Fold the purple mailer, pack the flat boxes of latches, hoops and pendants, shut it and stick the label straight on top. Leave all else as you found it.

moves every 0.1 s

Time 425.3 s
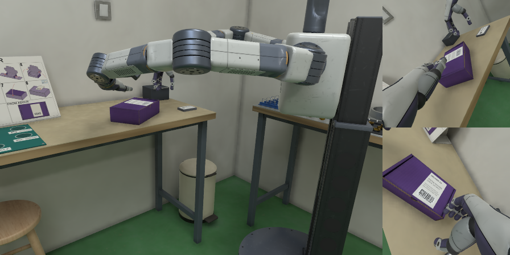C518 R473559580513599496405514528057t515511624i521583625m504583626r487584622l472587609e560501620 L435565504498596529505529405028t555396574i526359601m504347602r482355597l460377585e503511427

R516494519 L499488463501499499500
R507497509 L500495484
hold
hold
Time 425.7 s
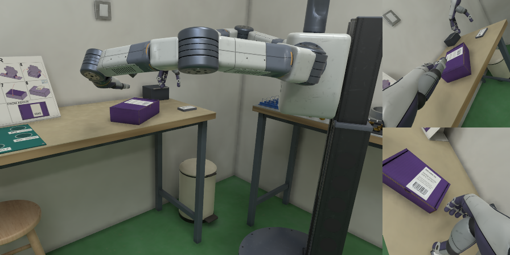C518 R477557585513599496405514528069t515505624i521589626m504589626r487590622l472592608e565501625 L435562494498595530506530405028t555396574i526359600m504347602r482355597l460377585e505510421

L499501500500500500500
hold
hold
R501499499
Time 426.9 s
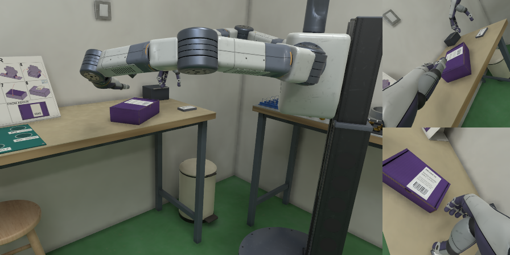C518 R478557585514599496405514528069t515505624i521589626m504589626r487590622l472592608e565500625 L435562494498595530506530405028t555396574i526359600m504347602r482355597l460377585e505510421

hold
hold
hold
hold
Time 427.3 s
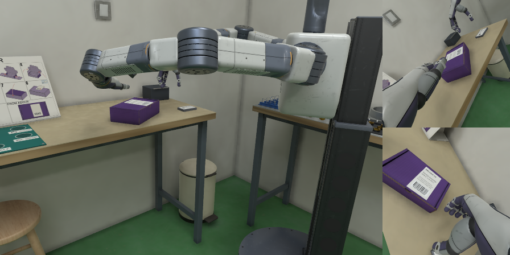C518 R478557585514599496405514528069t515505624i521589626m504589626r487590622l472592608e565500625 L435562495498595530506530405028t555396574i526359600m504347602r482355597l460377585e505510421

done
